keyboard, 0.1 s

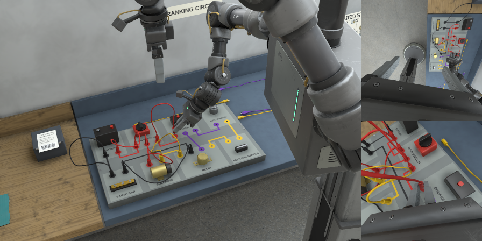R -75 1060 1265, -64 77 -1, -1 0 100, 13. L -87 546 903, 0 100 0, -12 0 99, 110. Base. Camera 1135, -3 63 78, 100 5 0

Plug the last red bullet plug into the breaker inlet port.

R> d1 f4 x13
